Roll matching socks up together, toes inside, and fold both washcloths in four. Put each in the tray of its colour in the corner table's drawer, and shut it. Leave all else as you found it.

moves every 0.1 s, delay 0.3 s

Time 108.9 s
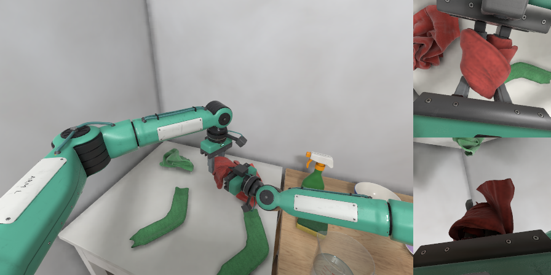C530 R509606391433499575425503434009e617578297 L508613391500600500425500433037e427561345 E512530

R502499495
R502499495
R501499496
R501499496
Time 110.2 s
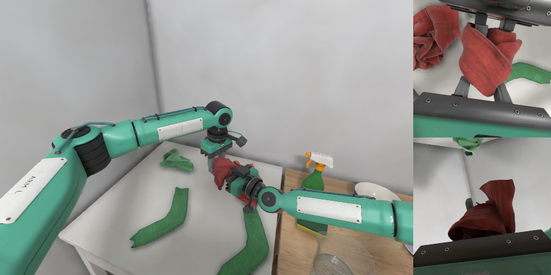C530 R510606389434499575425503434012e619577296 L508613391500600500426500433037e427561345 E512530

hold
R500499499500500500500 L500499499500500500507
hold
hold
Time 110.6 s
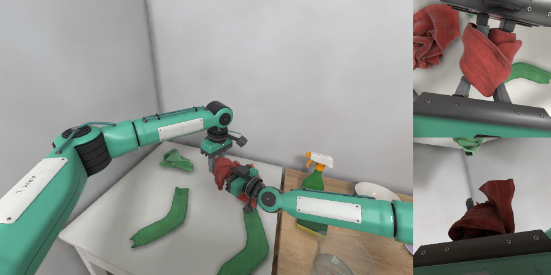C530 R510606389434499575425503434010e619577296 L508613391500600500426500433036e428561345 E512530

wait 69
R500499498500500500505
R500499497
R501499497
R501499497
R501499497
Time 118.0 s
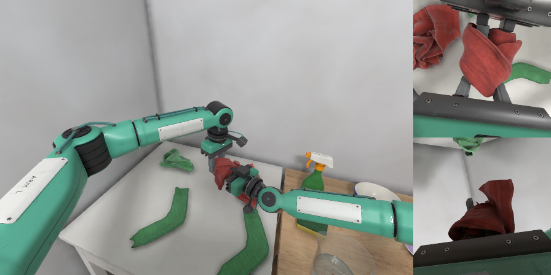C530 R510606389434499575425502434011e619577296 L508613391500600500426500433037e428561345 E512530

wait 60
L498499500500500500509
hold
L498499500500500500509
hold
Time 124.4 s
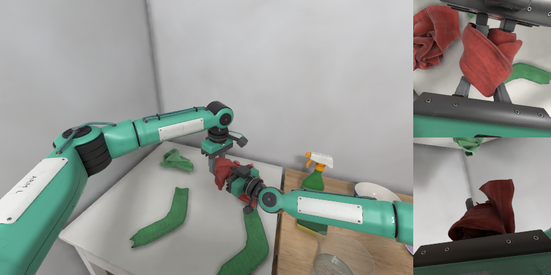C530 R511606389434499575425502434012e619577296 L509613391500600500426500433038e428561345 E512530

L498499500500499500509
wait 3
R501499497
R502498497
R502498496
R502499496
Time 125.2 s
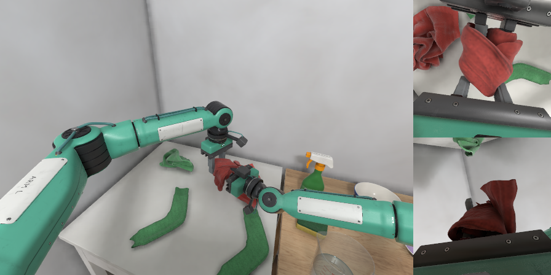C530 R511607389434499575425502434013e619577296 L509613391500600500426500433039e428561345 E512530

R501499497 L500499499500500500497
L500499499500500500496
hold
L500499499501500500497
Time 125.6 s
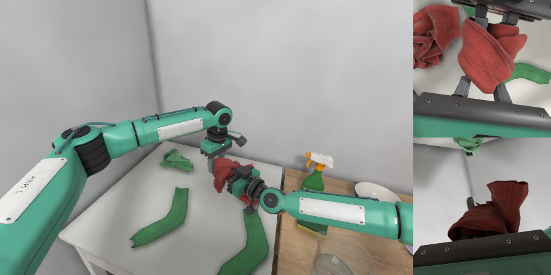C530 R512607388434500575425503434015e620577295 L508613391500600500426500433038e428561345 E512530

hold
L500499499500500500497
hold
L500499499500500500497
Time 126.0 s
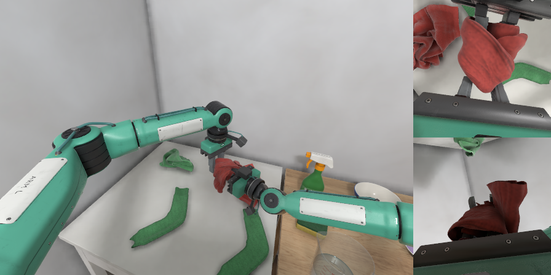C530 R512607388434500575425503434015e620577295 L508613391500600500426500433031e428561345 E512530

hold
L500499499500500500497
hold
L500499498500500500497
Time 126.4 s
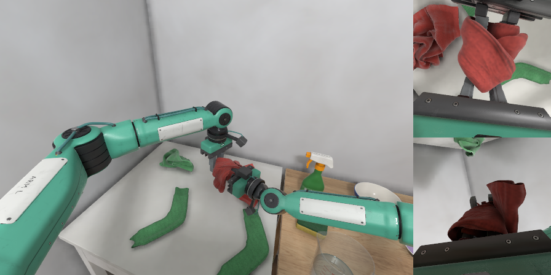C530 R512606388434500575425503434015e620577295 L508613391500600500426500433025e428561345 E512530

hold
L500499499500500500497
hold
L500499499500500500497
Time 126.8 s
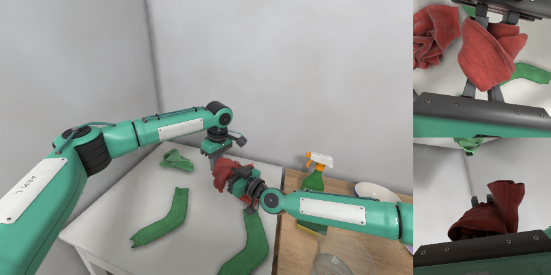C530 R512606388434500575425503434015e620577295 L508613391500600500426500433019e428561345 E512530

hold
R499499498501500500496 L500499499500500500540
L500499499500500500540
R500499499500500500497 L500499498501500500540
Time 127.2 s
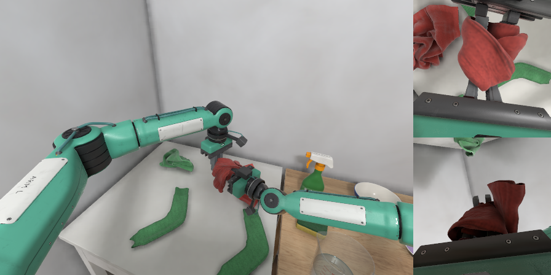C530 R512606388434499575425503434015e620577295 L508613391500600500426500433013e428561345 E512530

R500498500 L499499499501500500521
R500498499500500500497 L499498499500500500500
hold
hold
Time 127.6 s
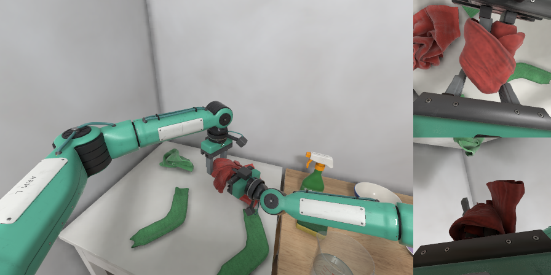C530 R512607388434499575425503434007e620578295 L508613391500600500426500433060e428561345 E512530

hold
hold
R499499499500500500506 L497499502
L494498505
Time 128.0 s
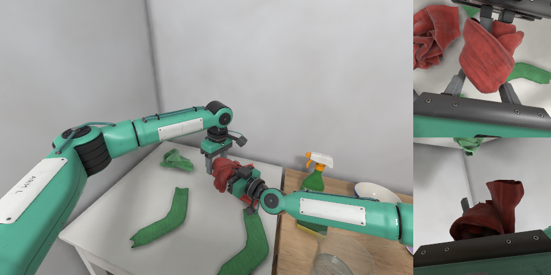C530 R512606388434499575425503434004e620577295 L508613391500600500426500433060e428561345 E512530

L490494509500497500500
L487490512500495500500
L482487514500492500500
L478486515500490500500
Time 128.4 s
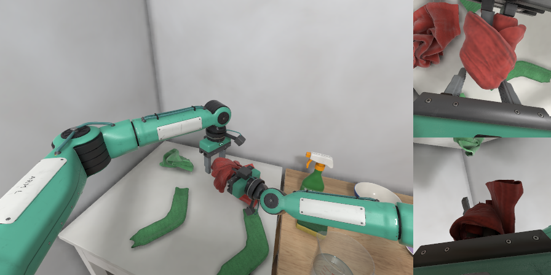C530 R512607388434499575425503434004e620577295 L507613393500600500426500433060e427561345 E512530

L472487512501487500500
L468491507501486500500e481495497
L466494503500486500500
L466496501500486500500
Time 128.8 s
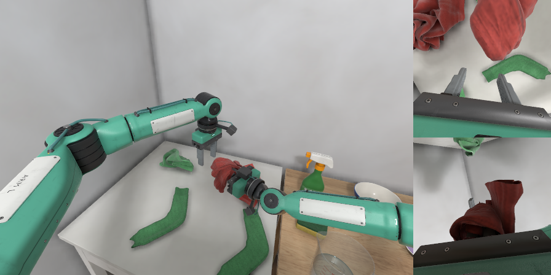C530 R512607388434499575425503434004e620577295 L499608400500600500435500424060e425559345 E512530

L466497501500486500500
L466497501500486500500
L466497500500485500500
L466497500500485500500e478498492
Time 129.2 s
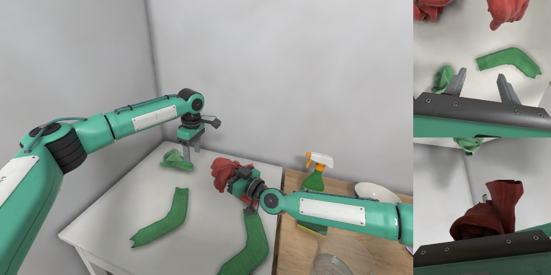C530 R512607388434499575425503434004e620578295 L485606402500600500453500412060e414558343 E512530

L466497500500486500500
L467496500500486500500
L470497500500487501500
L475497500500489501500
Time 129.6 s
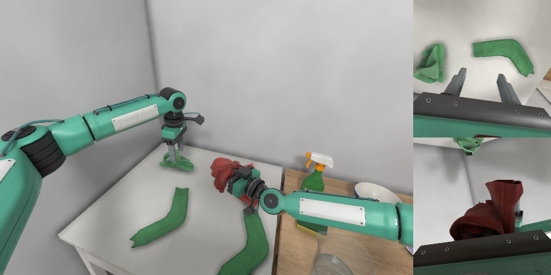C530 R512607388434499575425503434004e620578295 L470605403500600500473500404060e403558340 E512530

L482498500500492500500
L487498500500494500500
L493498499
hold
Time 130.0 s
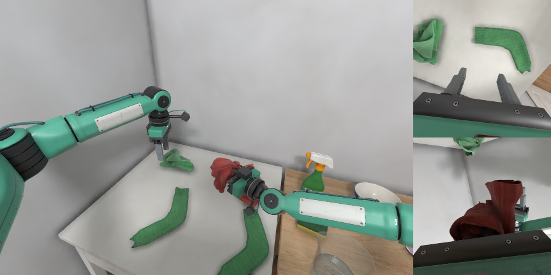C530 R512607388434499575425503434004e620578295 L458604403500600500491500400060e395558336 E512530

hold
hold
hold
hold
hold
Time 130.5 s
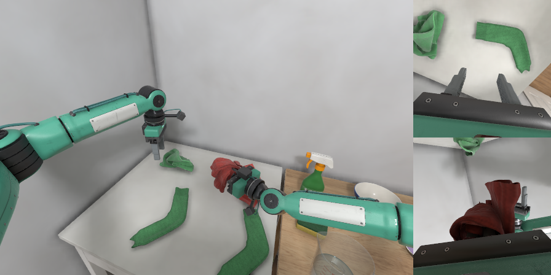C530 R512607388434499575425503434004e620578295 L455604403500600500494500400060e393558335 E512530

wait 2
R496499496500498499500
R488500491499495497500
R477501485498491494500
R467503478497486491500
R458507469496481487500e486487512
R454511461497478482500e480480516
R456514458498478480500e478479516
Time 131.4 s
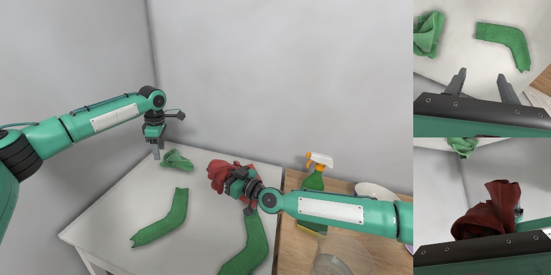C530 R506607385429503570430505429004e619576296 L455604403500600500494500400060e393558335 E512530

R465514461499480480500e481490512
R473515466500483480500e486510507
R479516468501485480500e489525504
R484518471503487478500e488527504 L502499498
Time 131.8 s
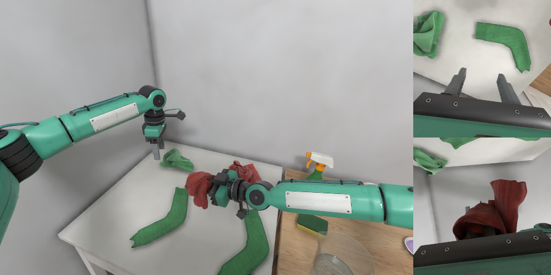C530 R488612371415525546456514411004e612566302 L455604403500600500494500400060e393558335 E512530

R488519472504488477500e486521505
R493518476505490475500e482514507
R499516482506493476500e481511507
R503513489506495478500e483509506
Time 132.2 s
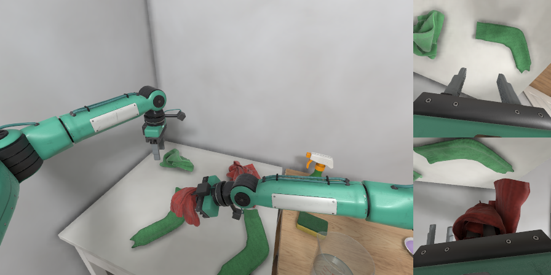C530 R478619358418551527484524404004e606571305 L455604403500600500494500400060e393558335 E512530

R507509494505498480500e485508505
R508505498505500483500e487507504 L501499499
R508501500504501487500e489506503
R507499501503501491500e492505502
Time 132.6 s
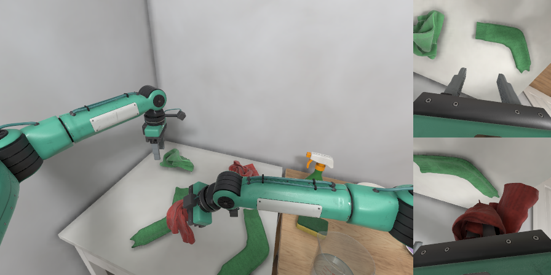C530 R477626351437574523505534406004e599576308 L455604403500600500494500400060e393558335 E512530

R505498501502501494500e496503501
R503499500501501497500e497501501
Re499502500
hold
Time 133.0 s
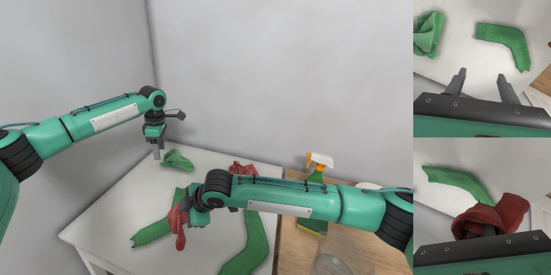C530 R480628351453584528511537408004e595578309 L456604403500600500494500400060e393558335 E512530

hold
hold
E500512
E500537
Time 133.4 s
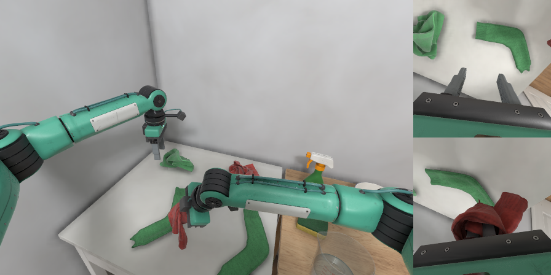C530 R480628351456585529511537408004e594579309 L456604403500600500494500400060e393558335 E512530

E500565
E500581
E500575
E500550
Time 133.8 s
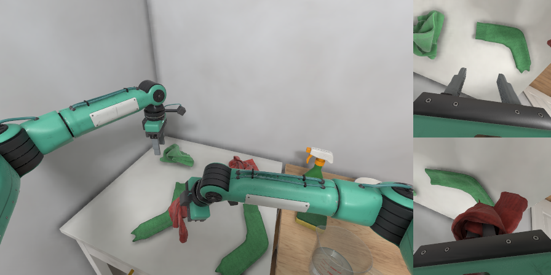C533 R480627352456585529511537408004e594578310 L456603404500600500494500400060e393557336 E512533

hold
hold
hold
hold
